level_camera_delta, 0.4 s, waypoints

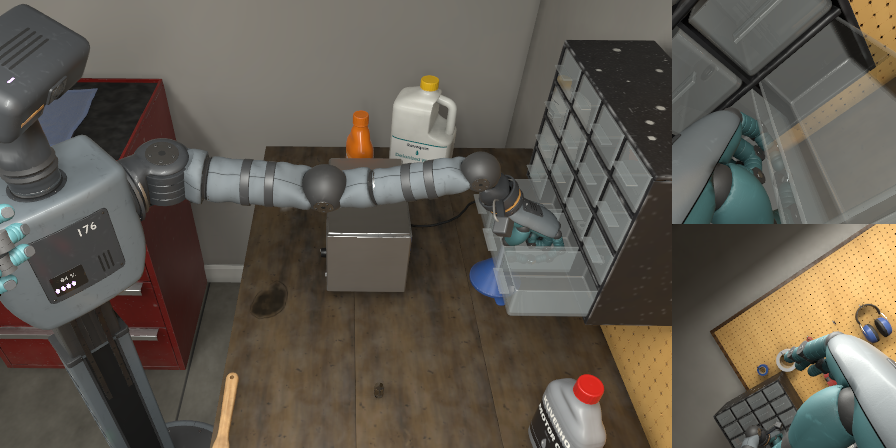R -300 313 348, 57 10 82, 77 -41 -49, 96, tips 15 -12 123, 21 106 124, 4 106 125, -13 107 122, -28 104 102. L 345 720 695, 7 100 0, -100 7 2, 5, tips 18 -33 106, 19 -60 108, 6 -45 63, -10 -43 55, -22 -42 51. Camera 968, 0 67 74, 100 0 0

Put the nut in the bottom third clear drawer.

R500501499 L498500500500500500495t500496498i501507497m500501501r500500500l501500501
